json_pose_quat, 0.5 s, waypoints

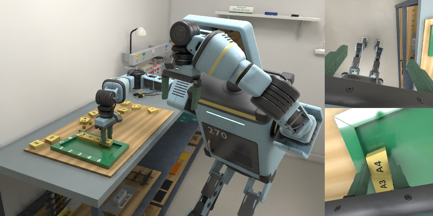R 398 -465 897, -1 0 -100, 95 30 -1, 35. L 430 -35 1225, 1 0 -100, 0 -100 0, 110. Base. Camera 1066 452 1513, -70 -61 -37, -67 74 6
{"right": {"position": [0.398, -0.465, 0.897], "rotation": [0.003, -0.593, -0.805, 0.002], "gripper": 0.035}, "left": {"position": [0.430, -0.035, 1.225], "rotation": [0.001, -1.000, 0.001, -0.003], "gripper": 0.110}, "base": [0.000, 0.000, 0.000]}

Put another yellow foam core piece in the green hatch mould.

{"right": {"position": [0.395, -0.468, 0.885], "rotation": [0.002, -0.593, -0.805, 0.002], "gripper": 0.048}, "left": {"position": [0.431, -0.035, 1.225], "rotation": [0.000, -1.000, 0.000, 0.000]}}
